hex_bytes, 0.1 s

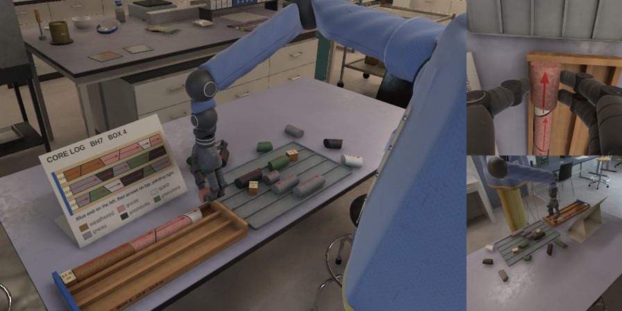R -83 752 1048, 0 100 2, 64 1 -77, 36, tips 0 -29 176, 15 29 178, -15 29 178. Base. Camera 857, 0 51 86, 100 0 0

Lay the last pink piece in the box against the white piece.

7E8809829800800800DD3800800800800800800800800800800800800
